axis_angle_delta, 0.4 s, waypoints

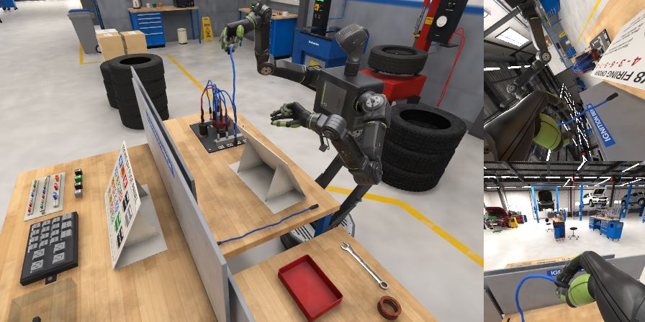R 612 -76 1451, 42 55 -72, 89 -39 23, 9, tips 15 34 125, 24 57 125, 6 59 125, -10 43 56, -22 42 51. L 540 198 1246, 88 -45 -15, 45 89 -8, 27, tips 15 -26 124, 24 -67 125, 6 -68 126, -10 -40 66, -21 -39 59. Base. Camera 995 977 1708, -31 -75 -59, -92 38 0

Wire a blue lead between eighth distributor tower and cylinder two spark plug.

right position: -2.1 0.5 5.4; rotation: 0.96 -0.28 0.00 11.9; gripper: 0.0; thumb: 0.2 2.1 -0.8; index: -0.2 -0.9 -0.3; middle: -0.1 -1.0 -0.4; ring: 0.0 0.0 0.0; little: 0.1 -0.1 0.1
left position: 1.9 -1.1 0.0; rotation: 0.24 -0.92 -0.31 4.2; gripper: 2.6; thumb: 0.0 0.0 0.0; index: 0.0 -0.1 0.0; middle: 0.0 0.0 0.0; ring: 0.0 0.0 0.0; little: 0.0 0.0 0.0
base: 0.0 0.1 0.0
